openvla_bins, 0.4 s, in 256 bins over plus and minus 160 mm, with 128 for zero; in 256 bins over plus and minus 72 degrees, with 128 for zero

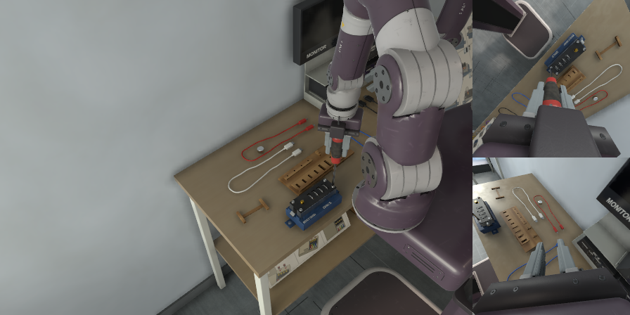R 393 -219 1137, -65 43 62, -17 -88 44, 26. L 253 -23 977, 11 68 73, -94 -18 31, 30. Base. Camera 940, -11 -68 -73

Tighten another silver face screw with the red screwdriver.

128 128 128 128 128 128 71 129 131 132 128 125 125 1 128 128 128
